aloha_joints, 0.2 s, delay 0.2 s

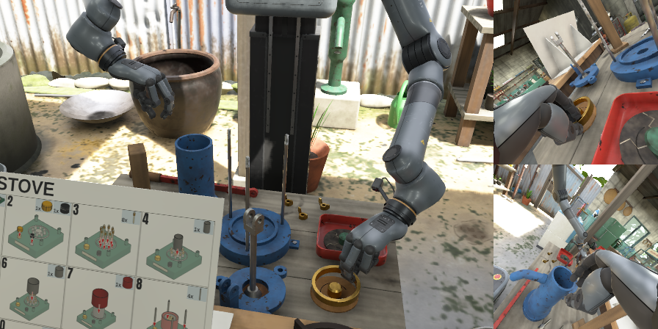R joints -4 86 -15 124 125 -46 -69, 404 -237 253, 5 24 -97, 20 95 25, 23, tips 17 27 124, 25 67 124, 6 66 124, -13 40 66. L joints 19 34 -30 68 88 -30 -59, 611 218 33, 22 -21 -95, -70 64 -31, 2, tips 16 -38 123, 24 -56 125, 6 -57 124, -14 -42 56. Torso joints 673. Base. Camera 1312 126 685, -85 -15 -51, -17 98 0
[0.337, 0.585, -0.522, 1.181, 1.536, -0.524, -1.033, 0.02, 0.016, -0.038, 0.123, 0.024, -0.056, 0.125, 0.006, -0.057, 0.124, -0.014, -0.042, 0.056, -0.078, 1.508, -0.259, 2.166, 2.179, -0.799, -1.207, 0.24, 0.017, 0.027, 0.124, 0.025, 0.067, 0.124, 0.006, 0.066, 0.124, -0.013, 0.040, 0.066, 0.673, 0.000, 0.000, 0.000]

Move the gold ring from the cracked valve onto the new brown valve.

[0.346, 0.562, -0.508, 1.135, 1.565, -0.530, -1.091, 0.00, 0.021, -0.063, 0.112, 0.023, -0.039, 0.117, 0.006, -0.046, 0.119, -0.014, -0.043, 0.056, -0.080, 1.508, -0.258, 2.166, 2.180, -0.799, -1.209, 0.24, 0.017, 0.027, 0.124, 0.026, 0.067, 0.124, 0.006, 0.066, 0.124, -0.013, 0.040, 0.066, 0.673, 0.000, 0.000, -0.001]
